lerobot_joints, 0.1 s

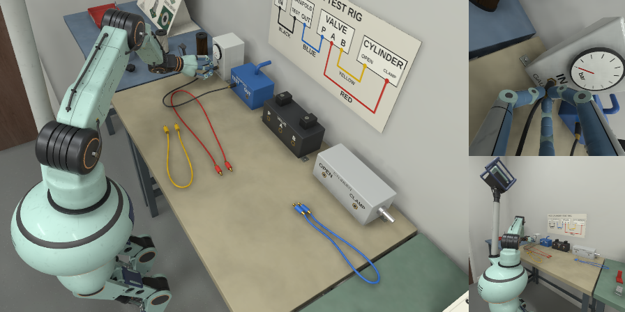R joints -52 57 81 67 -49 20, 554 492 50, 90 9 -42, 29 -85 44, 6, tips 0 -12 144, 9 5 143, -10 5 144. Torso joints 280. Base. Camera 62 -747 924, 31 61 -73, 90 -43 2
{"j1.pos": -52.2, "j2.pos": 57.3, "j3.pos": 81.0, "j4.pos": 67.5, "j5.pos": -48.9, "j6.pos": 20.1, "grip.pos": 4, "thumb_x.pos": 0.0, "thumb_y.pos": -11.6, "thumb_z.pos": 143.9, "index_x.pos": 8.8, "index_y.pos": 4.8, "index_z.pos": 143.3, "middle_x.pos": -9.9, "middle_y.pos": 5.4, "middle_z.pos": 143.6, "t1.pos": 280.0, "forward.pos": 0.0, "left.pos": 0.0, "turn_left.pos": 0.0}

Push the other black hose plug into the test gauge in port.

{"j1.pos": -51.5, "j2.pos": 57.9, "j3.pos": 79.4, "j4.pos": 67.6, "j5.pos": -48.0, "j6.pos": 19.1, "grip.pos": 0, "thumb_x.pos": 0.0, "thumb_y.pos": -1.7, "thumb_z.pos": 138.8, "index_x.pos": -4.5, "index_y.pos": -2.1, "index_z.pos": 135.1, "middle_x.pos": 4.2, "middle_y.pos": -2.5, "middle_z.pos": 135.4, "t1.pos": 280.0, "forward.pos": 0.0, "left.pos": 0.0, "turn_left.pos": 0.0}
